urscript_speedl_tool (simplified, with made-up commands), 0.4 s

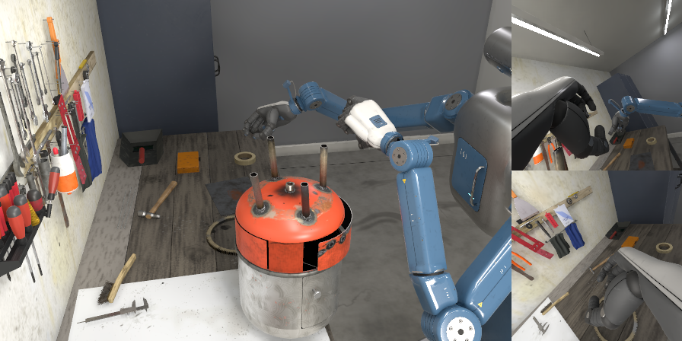R -42 785 1722, -62 59 -51, -54 16 83, 24, tips 23 35 154, 24 98 157, 9 62 105, -14 57 94, -30 55 85. L 273 605 1388, -31 55 78, 37 82 -43, 24, tips 24 -35 155, 24 -98 156, 9 -62 105, -14 -57 94, -30 -55 85. Camera 1218, -1 47 88, 100 3 0

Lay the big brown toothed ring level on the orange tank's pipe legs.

right: speedl(in_tool([-0.063, 0.058, 0.094, -0.01, -0.24, -0.14]), a=5)
right: rq_move(211)
right: set_thumb([0.000, 0.000, 0.000])
right: set_index([0.000, 0.000, 0.000])
right: set_middle([0.000, 0.000, 0.000])
right: set_ring([0.000, 0.000, 0.000])
right: set_little([0.000, 0.000, 0.000])
left: speedl(in_tool([0.071, 0.088, 0.180, -0.05, -0.22, 0.57]), a=5)
left: rq_move(210)
left: set_thumb([0.000, 0.000, 0.000])
left: set_index([0.000, 0.000, 0.000])
left: set_middle([0.000, 0.000, 0.000])
left: set_ring([0.000, 0.000, 0.000])
left: set_little([0.000, 0.000, 0.000])
